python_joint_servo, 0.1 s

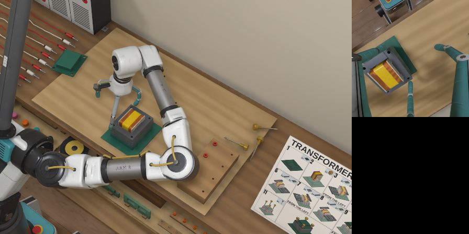R joints 143 59 -90 116 -59 96 -148, 473 -154 898, -1 19 -98, 87 49 9, 141, tips 0 -77 199, 67 39 200, -67 39 199. Torso joints 82. Base. Camera -334 -905 2343, 51 31 -80, 59 -80 6
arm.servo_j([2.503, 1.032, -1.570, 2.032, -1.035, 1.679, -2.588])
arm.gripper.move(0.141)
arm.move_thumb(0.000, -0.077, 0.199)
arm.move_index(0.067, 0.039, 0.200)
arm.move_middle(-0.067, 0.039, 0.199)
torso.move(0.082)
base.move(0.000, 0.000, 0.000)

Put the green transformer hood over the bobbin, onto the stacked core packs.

arm.servo_j([2.545, 0.952, -1.583, 1.992, -1.018, 1.671, -2.483])
arm.gripper.move(0.120)
arm.move_thumb(0.000, -0.065, 0.199)
arm.move_index(0.057, 0.033, 0.200)
arm.move_middle(-0.056, 0.032, 0.199)
torso.move(0.084)
